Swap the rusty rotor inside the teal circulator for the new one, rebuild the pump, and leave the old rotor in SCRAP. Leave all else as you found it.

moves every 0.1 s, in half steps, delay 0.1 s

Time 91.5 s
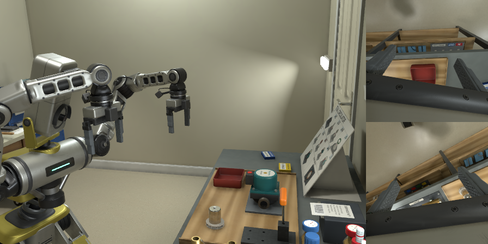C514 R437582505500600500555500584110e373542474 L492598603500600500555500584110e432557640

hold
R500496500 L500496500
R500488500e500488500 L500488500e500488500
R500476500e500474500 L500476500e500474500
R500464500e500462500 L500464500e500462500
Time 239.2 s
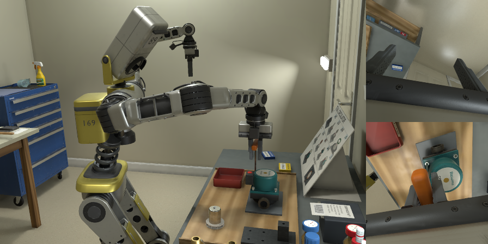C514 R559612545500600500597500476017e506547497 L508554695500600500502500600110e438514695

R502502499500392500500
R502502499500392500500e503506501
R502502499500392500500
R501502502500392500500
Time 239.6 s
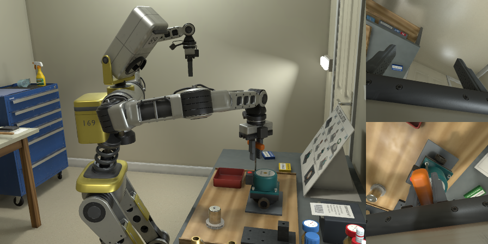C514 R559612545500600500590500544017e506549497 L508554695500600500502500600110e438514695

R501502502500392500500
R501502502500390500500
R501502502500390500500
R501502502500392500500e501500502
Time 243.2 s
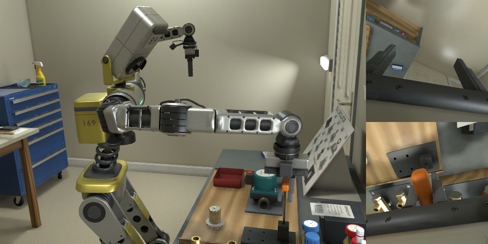C514 R563616473500600500596500471017e492555475 L508554695500600500502500600110e438514695

hold
R500520500
R500540500
R500546500
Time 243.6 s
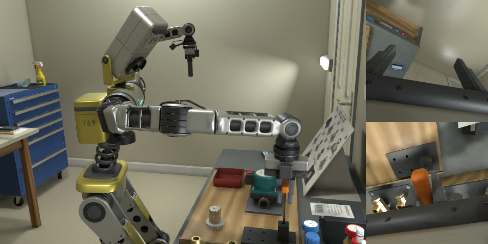C514 R563618473500600500596500471017e492555475 L508554695500600500502500600110e438514695

R500538500
R500526500
R500516500
hold
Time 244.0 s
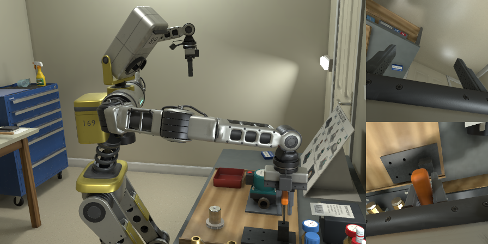C514 R563626473500600500596500471017e492559475 L508554695500600500502500600110e438514695

hold
hold
R500500500500500500540
R500500500500500500540
R500500500500500500540
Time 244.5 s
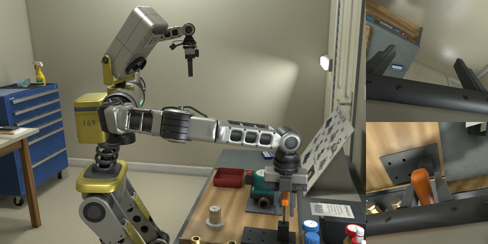C514 R563626473500600500596500471044e492559475 L508554695500600500502500600110e438514695

R500500500500500500540
R500500500500500500531
hold
R500484500
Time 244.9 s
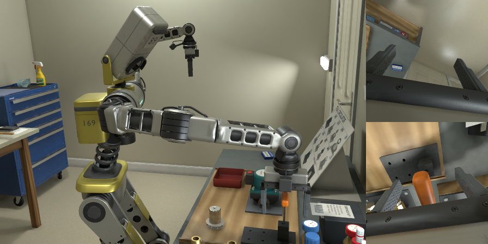C514 R563626473500600500596500471100e492559475 L508554695500600500502500600110e438514695

R500458500
R500430500
R500414500
R499418507500490500500
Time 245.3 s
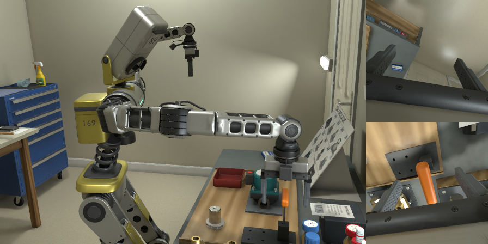C514 R563616473500600500596500471100e492556475 L508554695500600500502500600110e438514695

R500436518500472500500
R501462547500454500500
R504484585500440500500
R503500610500434500500e515488517
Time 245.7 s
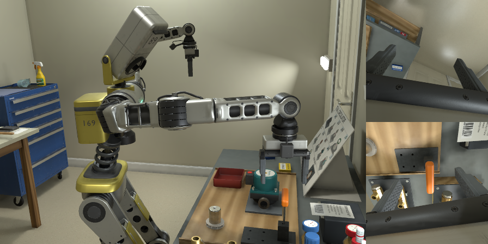C514 R563604480500600500600500495100e491551476 L508554695500600500502500600110e438514695

R503508619500432500500
R502512617500434500500
R504512616500434500500
R504512616501434502500
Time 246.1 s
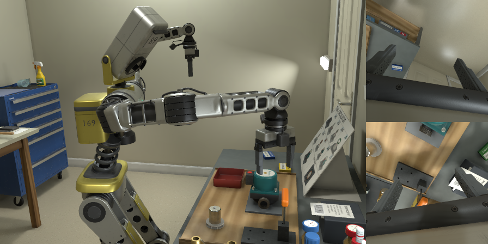C514 R564606505500600499590500543100e495549480 L508554695500600500502500600110e438514695

R503512619501432502500
R501524606500432500500
R502544586502434499500
R502554555503440501500e521520530
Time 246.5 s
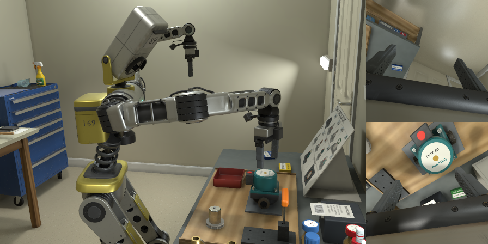C514 R565610529500600499558500582100e503550490 L508554695500600500502500600110e438514695

R502546526500450500500
R501544506500466500500
R500556500
R499562498
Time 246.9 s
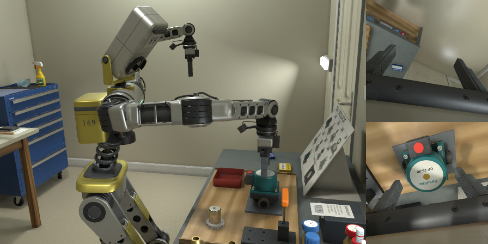C514 R565620534500600500529500596100e506555494 L508554695500600500502500600110e438514695

R500556500
R500538500
R500518500
hold
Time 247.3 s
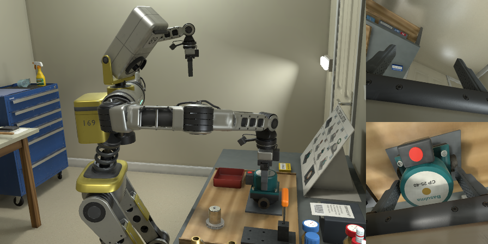C514 R565631534500600500529500596100e507560495 L508554695500600500502500600110e438514695

hold
R499500498500500500460
R499500498500500500460
R500500500500500500460
R500500500500500500490
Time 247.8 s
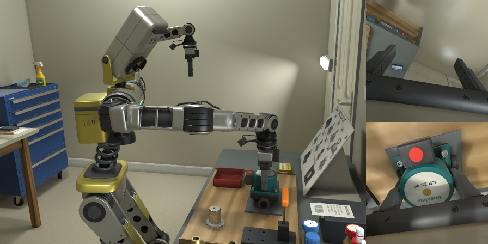C514 R565631534500600500529500596080e507560495 L508554695500600500502500600110e438514695

R500498500500500500490
R500496500500500500490
R500492500
R500488500
R500486500
R500490500
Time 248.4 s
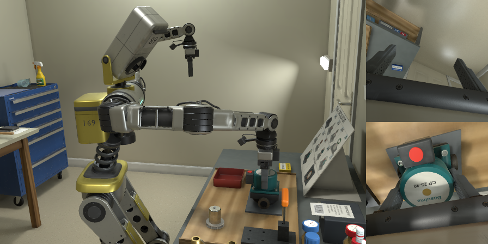C514 R565630534500600500529500596081e506560494 L509554695500600500502500600110e438514695

R501492502
hold
hold
hold
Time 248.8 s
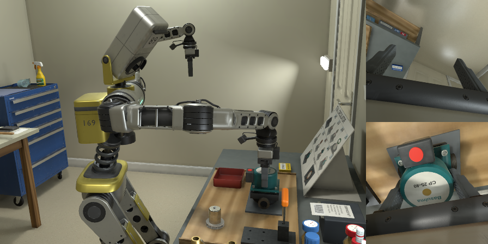C514 R565629534500600500529500596081e506559495 L509554695500600500502500600110e438514695

R500476500
R500454500
R500434500
R494432501
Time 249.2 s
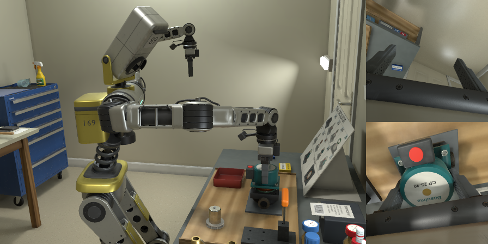C514 R565624534500600500529500596081e506557494 L509554695500600500502500600110e438514695

R477434507
R455446513
R432470520e475474468
R417496525e474482466
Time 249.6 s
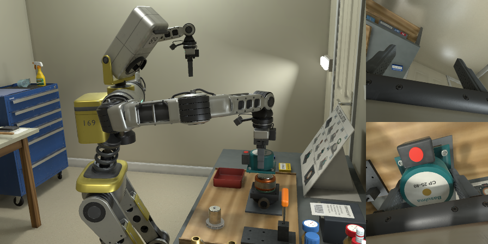C514 R562612535500600500529500596081e504551491 L509554695500600500502500600110e438514695

R409510527
R410516526
R426534523
R448556517
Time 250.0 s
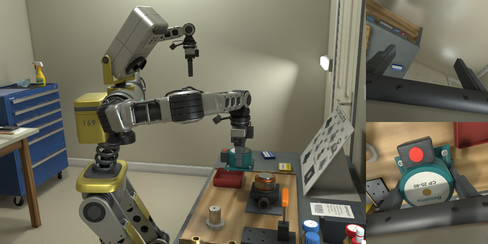C514 R542612541500600500529500596081e498549484 L508554695500600500502500600110e438514695

R473572509
R490578503
R498582501e510532506
R500580500e512534512
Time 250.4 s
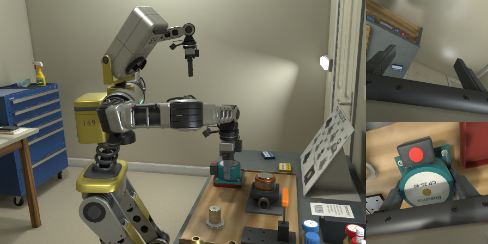C514 R535624543500600500529500596081e499555483 L508554695500600500502500600110e438514695

R500570500e509530509
R500556500
R502536499
R500520500
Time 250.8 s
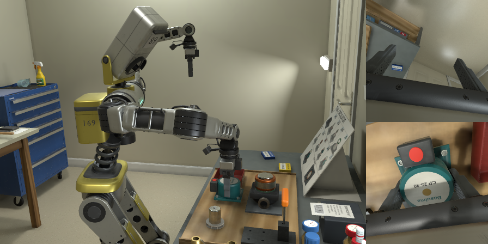C514 R535642543500600500529500596081e501561485 L508554695500600500502500600110e438514695

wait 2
R500500500
hold
R500502500500500500519
hold
